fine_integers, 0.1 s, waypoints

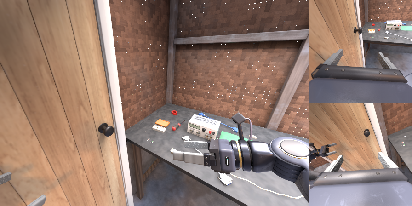R 293 -178 1115, 60 76 -26, 64 -65 -41, 110. L 308 235 1081, 81 -48 -33, -55 -81 -20, 110. Base. Camera 58 -25 1379, 89 -24 -40, -26 -97 0
29297,-17788,111480,-19760,-4573,-12181,11000,30773,23473,108137,22595,-8754,16950,11000,0,0,0

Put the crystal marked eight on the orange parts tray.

29348,-17757,111446,-19766,-4568,-12174,11000,30843,23446,108124,22604,-8750,16937,11000,2044,-3136,1271
